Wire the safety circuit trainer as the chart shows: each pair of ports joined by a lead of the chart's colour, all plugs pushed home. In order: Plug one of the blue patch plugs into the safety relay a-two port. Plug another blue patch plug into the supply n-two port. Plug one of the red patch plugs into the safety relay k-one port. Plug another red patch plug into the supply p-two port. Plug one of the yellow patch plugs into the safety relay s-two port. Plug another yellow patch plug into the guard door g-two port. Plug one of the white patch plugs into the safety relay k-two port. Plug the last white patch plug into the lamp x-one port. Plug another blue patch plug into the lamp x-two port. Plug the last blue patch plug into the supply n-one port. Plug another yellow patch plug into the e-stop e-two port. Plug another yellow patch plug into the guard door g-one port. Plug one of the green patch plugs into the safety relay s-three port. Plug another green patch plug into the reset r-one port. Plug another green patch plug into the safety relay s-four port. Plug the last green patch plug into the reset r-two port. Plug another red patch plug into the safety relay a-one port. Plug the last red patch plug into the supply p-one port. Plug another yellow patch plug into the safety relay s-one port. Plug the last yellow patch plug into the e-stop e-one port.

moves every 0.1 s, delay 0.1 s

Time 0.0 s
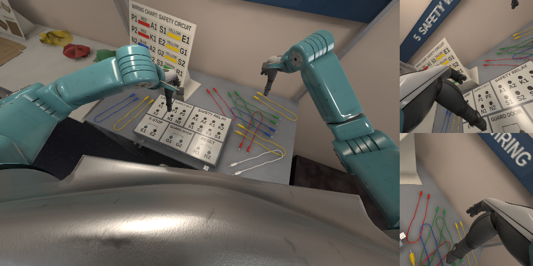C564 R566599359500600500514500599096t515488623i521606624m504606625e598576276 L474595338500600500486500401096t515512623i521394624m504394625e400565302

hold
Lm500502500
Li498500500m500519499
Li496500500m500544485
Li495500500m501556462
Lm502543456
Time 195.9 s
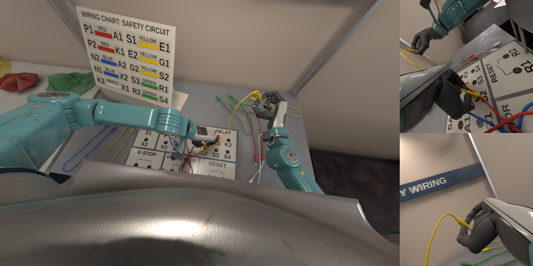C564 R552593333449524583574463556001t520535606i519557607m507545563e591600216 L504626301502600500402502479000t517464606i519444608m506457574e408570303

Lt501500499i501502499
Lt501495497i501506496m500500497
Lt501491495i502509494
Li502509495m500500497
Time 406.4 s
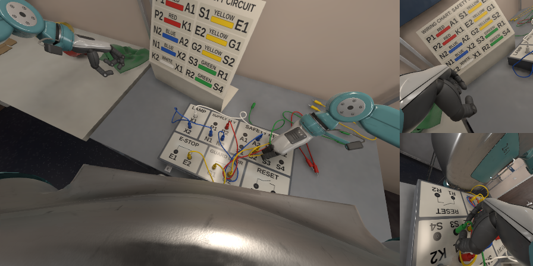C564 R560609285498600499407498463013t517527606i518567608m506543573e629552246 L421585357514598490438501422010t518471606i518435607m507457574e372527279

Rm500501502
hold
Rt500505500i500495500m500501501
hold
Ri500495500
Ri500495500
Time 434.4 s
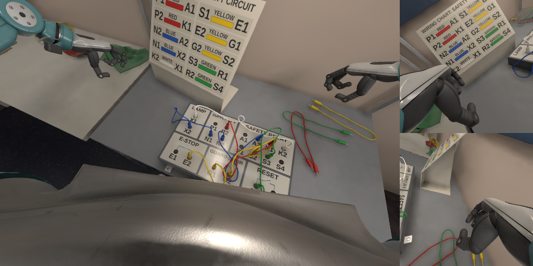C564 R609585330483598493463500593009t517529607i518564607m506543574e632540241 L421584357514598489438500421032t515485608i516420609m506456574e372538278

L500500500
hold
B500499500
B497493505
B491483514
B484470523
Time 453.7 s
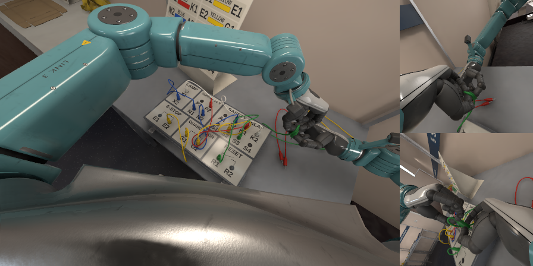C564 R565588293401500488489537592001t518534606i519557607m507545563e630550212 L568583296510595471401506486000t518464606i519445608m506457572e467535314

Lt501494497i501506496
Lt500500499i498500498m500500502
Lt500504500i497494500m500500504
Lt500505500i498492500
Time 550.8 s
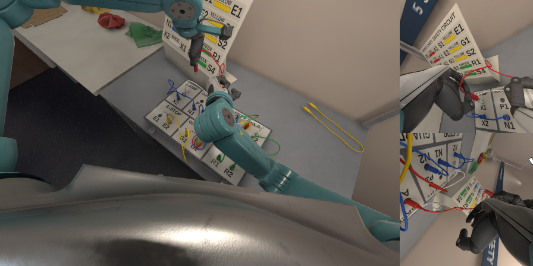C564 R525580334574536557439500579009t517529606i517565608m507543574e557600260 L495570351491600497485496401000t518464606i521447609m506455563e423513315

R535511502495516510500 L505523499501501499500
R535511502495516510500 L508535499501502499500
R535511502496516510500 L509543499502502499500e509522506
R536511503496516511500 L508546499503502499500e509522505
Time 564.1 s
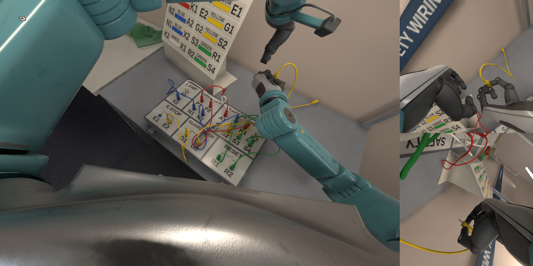C564 R562578344573512568432500573001t517534606i519557607m507544563e597592253 L549561344495600503440500420011t518472606i517434607m506457574e463516314

R485491498507489494500 L506499500500502500500
R490494499505492496500 L505499500
R495497500 L503500500
R499498500501498499500
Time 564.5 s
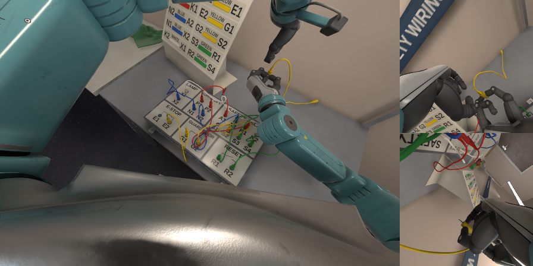C564 R556574343562501578422500562001t517534606i519557607m507544563e600590251 L551561344495600504439500421011t518472606i517434607m506457574e465516313

hold
R500500500
hold
hold
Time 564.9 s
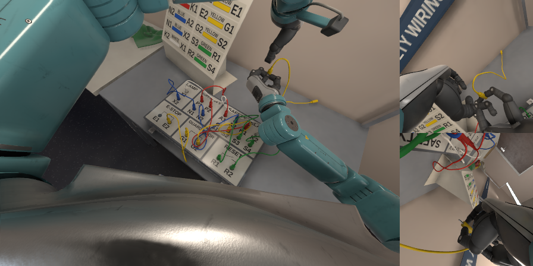C564 R555573343561500579421500561001t517534606i519557607m507544563e601590251 L551561344495600504439500421011t518472606i517434607m506457574e466516313

hold
hold
hold
hold
hold
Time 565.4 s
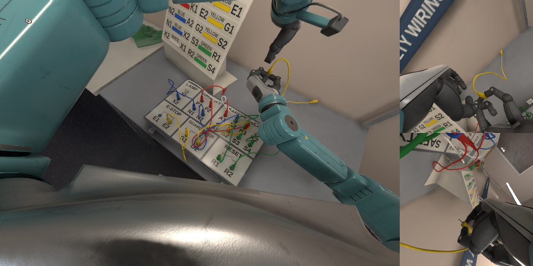C564 R555573343562500579421500562001t517534606i519557607m507544563e601590251 L551561344495600504439500421011t518471606i517434607m506457574e465516313

hold
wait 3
L502508498
L505515497500501501500
L506518497
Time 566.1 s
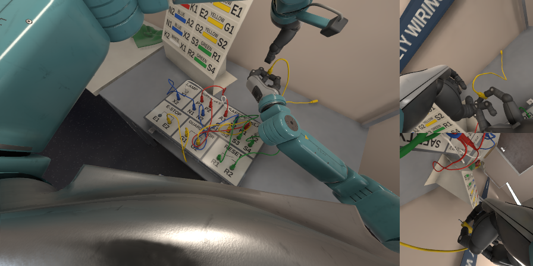C564 R555573343562500579421500562001t517534606i519557607m507544563e601590251 L551562343495600504439500421011t518472606i517434607m506457574e466516313

L506516497
L504513498
L502509499
L501505499
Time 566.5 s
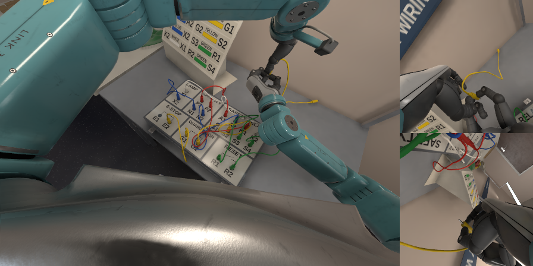C564 R555573343562500579421500562001t517534606i519557607m507544563e601590251 L554569342494600504438499421011t518472606i517434607m506457574e468520313

hold
hold
hold
hold
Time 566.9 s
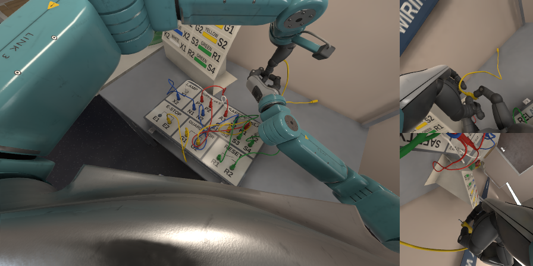C564 R555573343562500579421500562001t517534606i519557607m507544563e601590251 L554570342494600504438499422011t518472606i517434607m506457574e468521313

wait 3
Lt500499500
Lt500495500i501504500
hold
Li500505500
Li500504500
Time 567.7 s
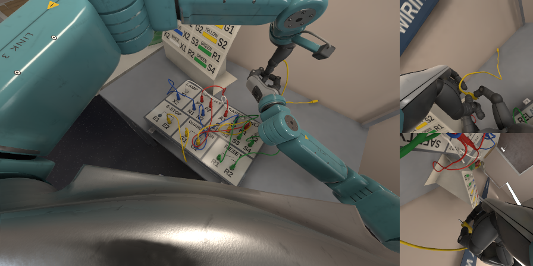C564 R555573343562500579421500562001t517534606i519557607m507544563e601590251 L554570342494600504438499421006t518468606i518438607m506457574e468521313

Lt500499500i500504500
Lt500499500i501505500
Lt500498500i501505500
Lt500497500i501505500
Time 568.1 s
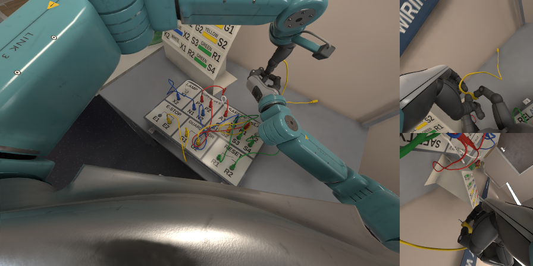C564 R555573343562500579421500562001t517534606i519557607m507544563e601590251 L554570342494600504438499421001t518466606i519443608m507457574e468521313

Lt500497500i500505500
Lt500497500i500505500
Lt500500499i500501499
Lt500495497i501505497m500500499
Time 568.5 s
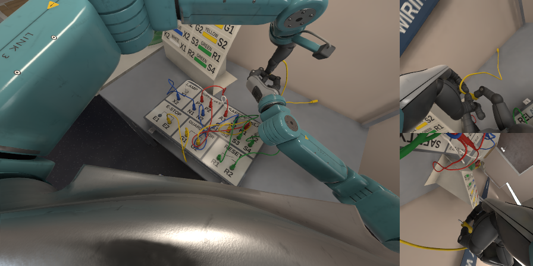C564 R555574343561500579421500561001t518534606i519557607m507544563e601590251 L554570342494600504438499421000t518464607i519446609m507457574e468521313

Lt501491495i502509494m500500497
Lt501489495i502511494
Lm500500497
Lm500500497
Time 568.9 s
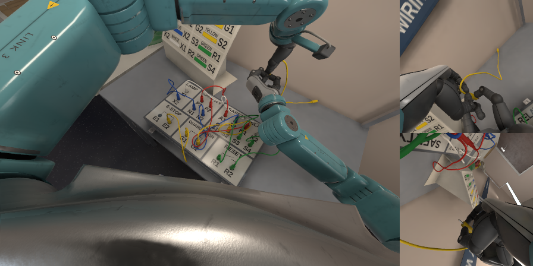C564 R555574343562500579421500562001t518534606i519557607m507544563e601590251 L554570342494600504438499421000t518464607i520446609m507457571e468521313

Lt501489494i501511493m500500497
Lm500500497
hold
Lm500500497
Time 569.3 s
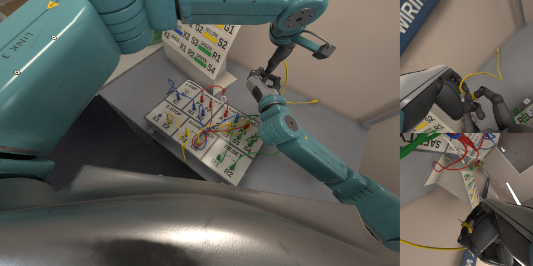C564 R555574343562500579421500562001t518534606i519557607m507544563e601590251 L554570342494600504438499421000t518463607i519446609m507457568e468521313

hold
Rt500505498i501494497m500501500
Rt500502499i500497499 Lm500499498
Rt500499500i500501500m500499500
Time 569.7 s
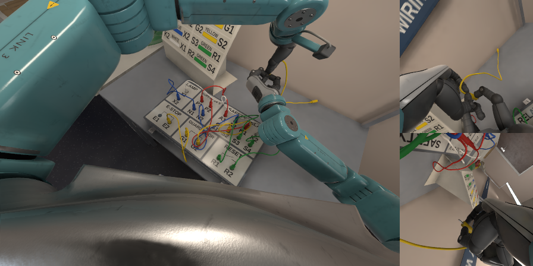C564 R555574343561500579421500561001t518534606i519557608m507545563e601590251 L554570342494600504438499422000t518464607i519446609m507457565e468521313

Rm500499500
Rt500498500i500502500
Rt500497500i500502500 Lm500499499
Rt500495501i500504500 Lt501493496i502508495
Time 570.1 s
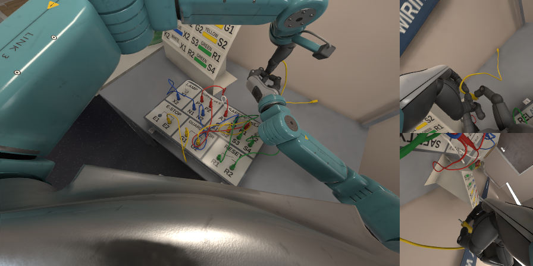C564 R555573343562500579421500562004t518533606i518559608m507544563e601590251 L554570342494600504438499422000t518463607i519446609m507456564e468521313

Rt500496500 Lt500495497i501507496
Rt500499500i499504500m500500503
Rm500500506
Rm500501507 Lt501494497
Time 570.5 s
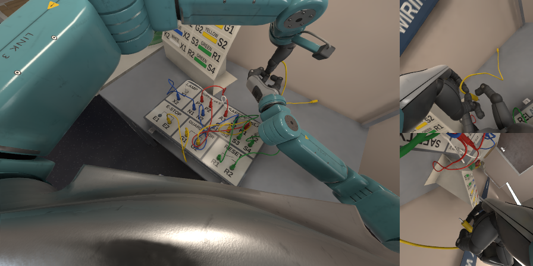C564 R555573343562500579421500562010t518529606i518563608m507544564e601590251 L554570342494600504438499422000t517464607i519446609m507455563e468521313

R497500497m500500506
R494500492m499500505e498501499
R494504491497499502500m499499504e501499498 Lt501493497
R497509494493497505500m500500502
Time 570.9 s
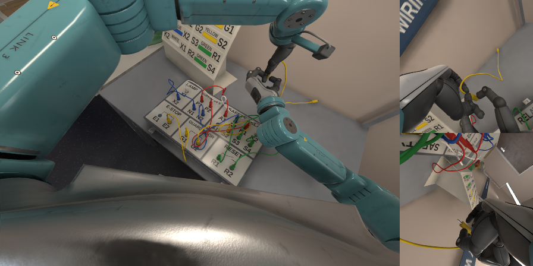C564 R554574341561501579421500561009t518530606i518564608m506544572e601590251 L554570342494600504438499421000t518464607i519446609m507455563e468521313

R500514495489495508500m500500502
R503517494487494510500m500500501
R507519491485496511500
R511519489484498511500
